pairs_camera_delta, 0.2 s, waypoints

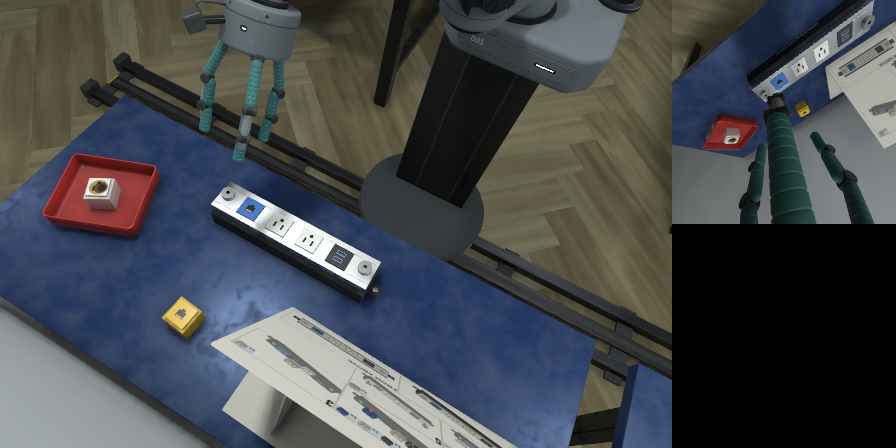R -152 -132 689, -30 79 53, 92 39 -6, 90. Camera 751, 8 -48 -87

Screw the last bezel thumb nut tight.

position x=+3 y=-1 z=-3 rotation rx=-1.1 ry=-0.1 rz=-0.1
